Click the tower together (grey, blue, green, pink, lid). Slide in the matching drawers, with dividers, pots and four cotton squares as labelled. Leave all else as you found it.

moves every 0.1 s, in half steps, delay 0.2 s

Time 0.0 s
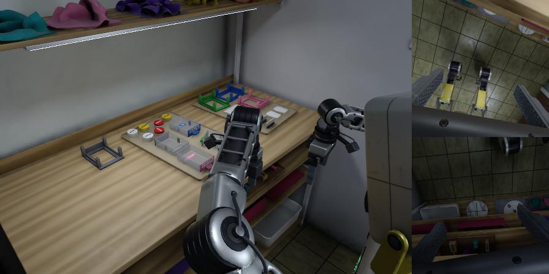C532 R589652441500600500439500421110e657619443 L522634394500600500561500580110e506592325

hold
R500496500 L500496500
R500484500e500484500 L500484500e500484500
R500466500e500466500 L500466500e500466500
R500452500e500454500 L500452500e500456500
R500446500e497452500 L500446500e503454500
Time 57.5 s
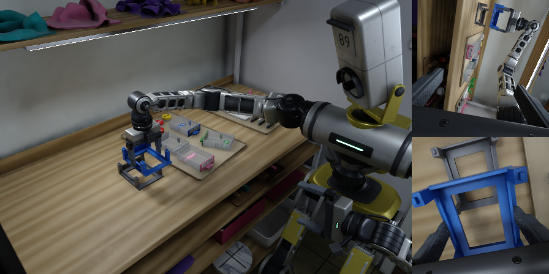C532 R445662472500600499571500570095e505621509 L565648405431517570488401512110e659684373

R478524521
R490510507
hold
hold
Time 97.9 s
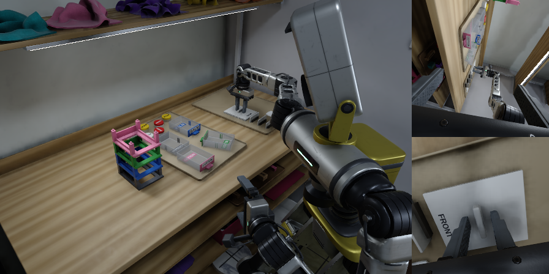C532 R546680604500600500424500565032e582620541 L525648411475517595496401517110e590684336

hold
hold
hold
R500488500
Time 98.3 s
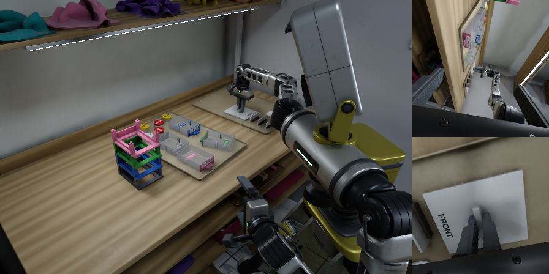C532 R546680604500600500424500565009e582620541 L525648411475517595496401517110e590684336

R500466500e503494500
R495454489493496507500
R486456473484490519500
R478458452472484530500
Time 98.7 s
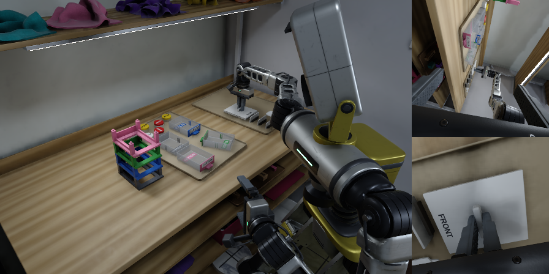C532 R546676604499600499424500565009e582619541 L525648411475517595496401517110e590684336

R468454430460476543500
R457448415451472552500
R451446407451472552500e505510497
R444446407462480539500e521492495
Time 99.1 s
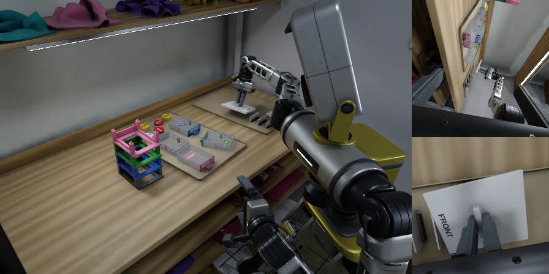C532 R540666592476594475416493554009e584621541 L525648411475517595496401517110e590684336

R435448409479492522500e539490489
R425452408493504507500e544494486
R416454410504512495500e534486489
R412456410511518487500e517478496
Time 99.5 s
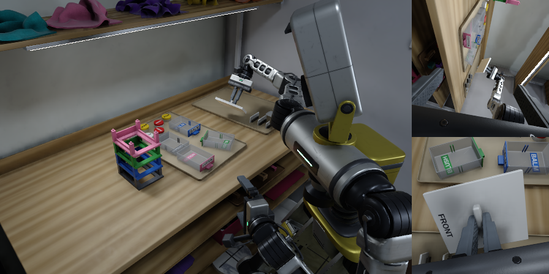C532 R528655573459578452413483547009e591620539 L525648411475517595496401517110e590684336

R409458410514520485500e497474502
R410458412514520485500e478472511
R410458412514518485500e456466514
R413458412514518485500e438464517
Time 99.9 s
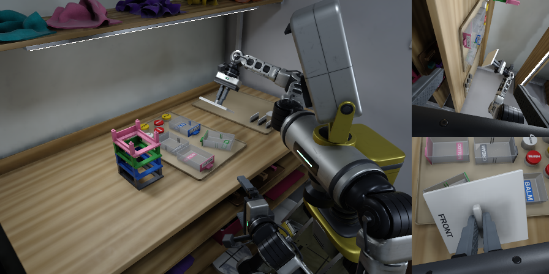C532 R509646554461585464419487557009e591614539 L525648411475517595496401517110e590684336

R413458412514520485500e419474518
R413456412514520485500
R414458414514518485500
R414458414514518485500
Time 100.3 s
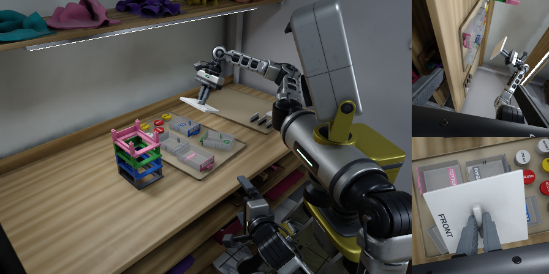C532 R490637535467592479426489566009e573608543 L525648411475517595496401517110e590684336

R414458414515520487500
R426462423512518489500
R443470440509514491500
R455476454507510493500e411500460 Le500502500
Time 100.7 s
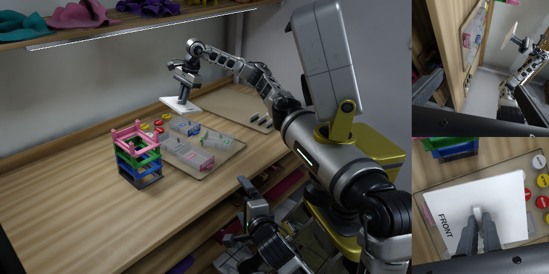C532 R472628516476597493434489574009e541612539 L525648411475517595496402517110e590684336

R457478457507508493500e435474463 Le500504500
R453474450509510491500e441450458
R441468437510512490500e432434443
R431462426512514489500e425424421
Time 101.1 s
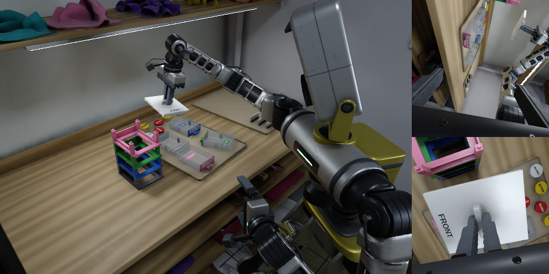C532 R462623506482598501440489579009e524607530 L525648411475517595496401517110e590685336

R428464423514514488500e425426404
R434478427509510489500e434438400
R446516430499494488500e458464424
R462554439490478490500e473494455
